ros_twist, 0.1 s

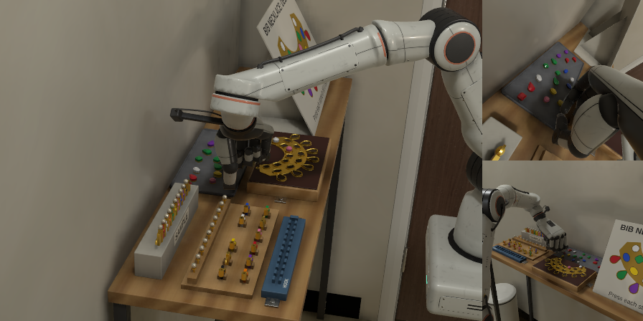R 615 133 873, 0 -1 -100, 7 -100 1, 0, tips 24 52 155, 26 79 157, 9 62 97, -14 57 87, -30 57 78. Base. Camera 338 1573 1685, 16 -87 -46, -98 -19 4

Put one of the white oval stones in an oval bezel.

twist: {linear: {x: -0.101, y: -0.093, z: 0.082}, angular: {x: 0.07, y: 0.01, z: 1.09}}
gripper: {position: 0.000}
thumb: {thumb_x: 0.000, thumb_y: 0.000, thumb_z: 0.000}
index: {index_x: 0.000, index_y: 0.000, index_z: 0.000}
middle: {middle_x: 0.000, middle_y: 0.000, middle_z: 0.000}
ring: {ring_x: 0.000, ring_y: 0.000, ring_z: 0.000}
little: {little_x: 0.000, little_y: 0.000, little_z: 0.000}
cmd_vel: {linear: {x: 0.000, y: 0.000}, angular: {z: 0.00}}
